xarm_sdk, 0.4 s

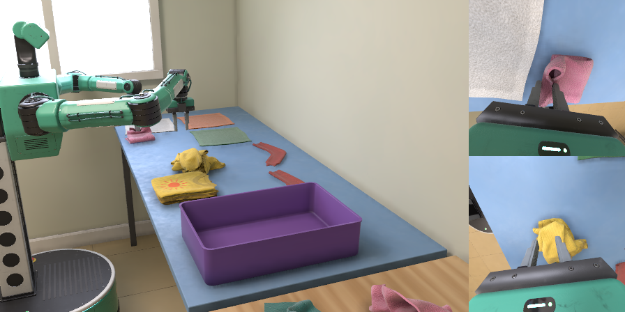R 614 -124 154, 0 0 -100, 100 -1 0, 35. L 489 310 41, 0 -27 -96, 0 -96 27, 24. Base. Camera 187 -2062 740, 30 89 -34, 94 -33 -2
right.set_servo_cartesian([614.4, -124.2, 154.2, 179.8, 0.2, 89.5])
right.set_gripper_position(271)
left.set_servo_cartesian([489.0, 309.8, 41.0, 164.2, 0.2, 0.1])
left.set_gripper_position(182)
base.move(0.0, 0.0, 0.0)

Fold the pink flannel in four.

right.set_servo_cartesian([614.3, -124.4, 154.3, 179.8, 0.1, 89.5])
left.set_servo_cartesian([491.0, 323.2, 51.6, 170.7, 0.1, 0.1])
base.move(0.1, 0.2, 0.0)
